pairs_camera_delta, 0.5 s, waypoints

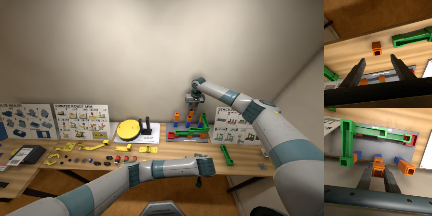R 232 35 862, 0 73 69, -100 -3 3, 31. L 199 341 702, 5 37 93, -99 -9 9, 78. Base. Camera 814, 0 -72 -69

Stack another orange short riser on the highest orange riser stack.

R: position x=-1 y=+3 z=+3 rotation rx=+0.3 ry=-0.2 rz=+0.0 grip=-31 | L: position x=+1 y=+0 z=+0 rotation rx=+0.1 ry=-0.3 rz=-0.5 | base forward=+0 left=+0 turn_left=+0.0
